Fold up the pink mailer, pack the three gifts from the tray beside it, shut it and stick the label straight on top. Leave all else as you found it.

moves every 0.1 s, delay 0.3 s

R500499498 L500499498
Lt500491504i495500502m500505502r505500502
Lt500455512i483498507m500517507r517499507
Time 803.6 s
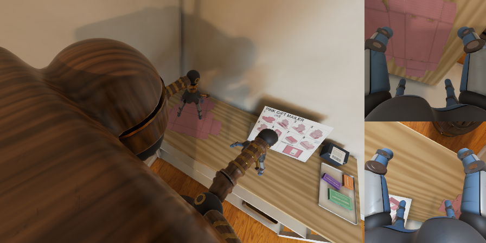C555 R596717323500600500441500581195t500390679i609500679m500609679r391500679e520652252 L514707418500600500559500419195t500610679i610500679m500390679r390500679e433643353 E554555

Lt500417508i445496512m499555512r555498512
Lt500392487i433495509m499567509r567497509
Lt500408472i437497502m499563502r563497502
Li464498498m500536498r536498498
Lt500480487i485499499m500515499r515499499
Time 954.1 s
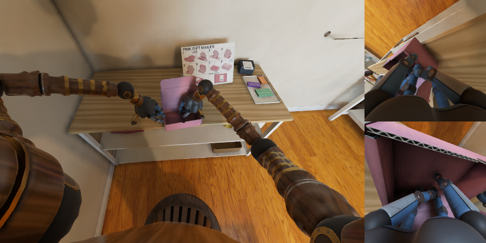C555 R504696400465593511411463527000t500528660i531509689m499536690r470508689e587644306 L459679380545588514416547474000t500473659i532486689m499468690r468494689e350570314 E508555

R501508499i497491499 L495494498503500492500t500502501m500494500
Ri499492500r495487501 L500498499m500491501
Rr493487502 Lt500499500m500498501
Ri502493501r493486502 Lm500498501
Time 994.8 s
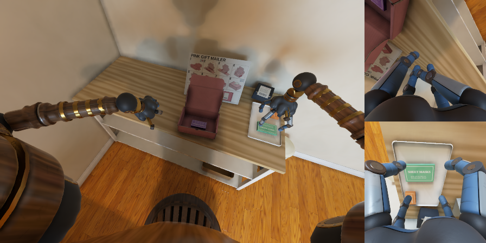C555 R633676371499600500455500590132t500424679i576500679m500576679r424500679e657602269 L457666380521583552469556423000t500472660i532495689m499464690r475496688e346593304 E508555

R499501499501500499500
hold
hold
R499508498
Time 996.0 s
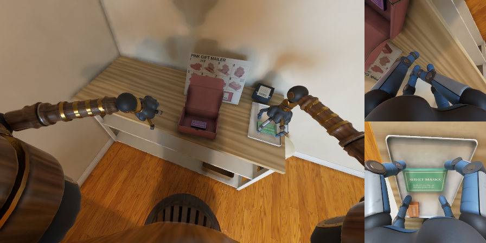C555 R638695370500600500456500590132t500424679i576500679m500576679r424500679e654611268 L457666380521583552469556423000t500472660i532495689m499464690r475496688e347593304 E508555

R500501499t500503500i497500500m501498500r503500500
Rt500509500i492500500m501492500r508500500
Rt500512500i488500500m500488500r512500500
Rt500512500i488500500m500488500r512500500
Rt500512500i488500500m500488500r512500500
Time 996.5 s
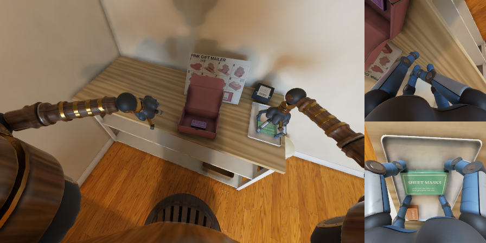C555 R637698371500600500456500590131t500426679i576500679m500576679r424500679e653612268 L457666380521583552469556423000t500472660i532495689m499464690r475496688e347593304 E508555

Rt500503500i488500500m500488500r507500500
Ri498500500m500499500r501500500
Rt500505499i494500499m500493499r508499499
Rt500512497i487501497m501486497r516499497
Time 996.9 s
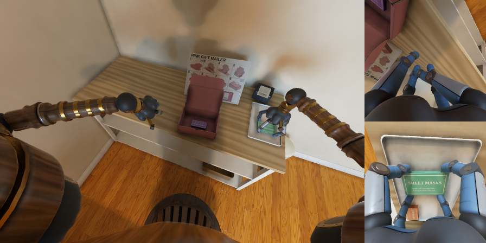C555 R637698371500600500456500590107t500438679i565500679m500565679r434501679e653612268 L457666380521583552469556423000t500472660i532495689m499464690r475496688e347593304 E508555

Rt500516497i480501496m501479496r522499496
Rm501480496r521498496
Rt500513497i483502497r520496496
Ri484503497m502482496
Rm503482496r519495496
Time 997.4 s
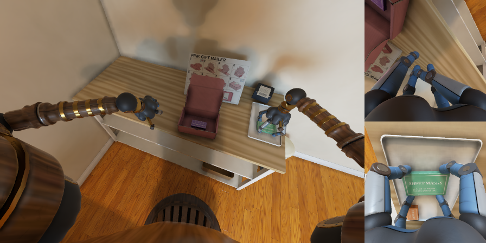C555 R637698370500600500456500590101t500441678i560498678m498561678r437503678e653612268 L457666380521583552469556423000t500472660i532495689m499464690r475496688e347593304 E508555

Ri484504497r519494496
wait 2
Ri484505497m504483497r519493497
R500499499
R500491499
R500482499r519492496
R500476499
R499477499
R500486499i484506497m505483497r519491496
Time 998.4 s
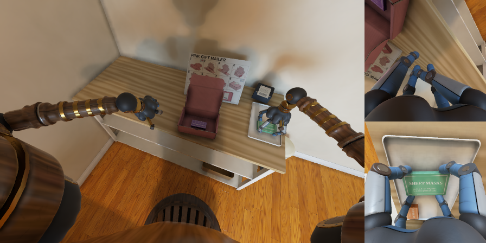C555 R637694370500600500456500590101t500441678i560498678m498561678r437502678e654610267 L457666380521583552469556423000t500472660i532495689m499464690r475496688e346593304 E508555

hold
R500499499
hold
R498496499
